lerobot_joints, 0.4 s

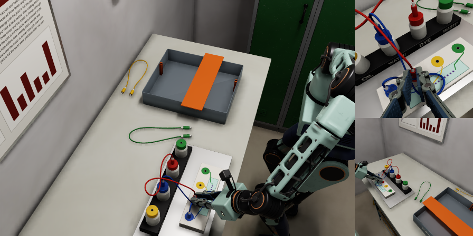R joints -92 59 -23 84 -33 52 121, 347 487 69, 67 -24 -70, -34 -94 0, 11. Torso joints 380. Base. Camera 218 1066 1105, 22 -63 -74, -94 -33 0
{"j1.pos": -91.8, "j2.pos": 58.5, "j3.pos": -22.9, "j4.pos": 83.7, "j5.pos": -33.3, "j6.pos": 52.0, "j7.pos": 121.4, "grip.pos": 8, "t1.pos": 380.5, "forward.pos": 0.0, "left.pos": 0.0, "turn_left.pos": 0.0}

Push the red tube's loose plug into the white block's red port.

{"j1.pos": -88.6, "j2.pos": 62.3, "j3.pos": -20.9, "j4.pos": 76.9, "j5.pos": -28.5, "j6.pos": 57.5, "j7.pos": 121.1, "grip.pos": 0, "t1.pos": 379.2, "forward.pos": 0.0, "left.pos": 0.1, "turn_left.pos": 0.0}
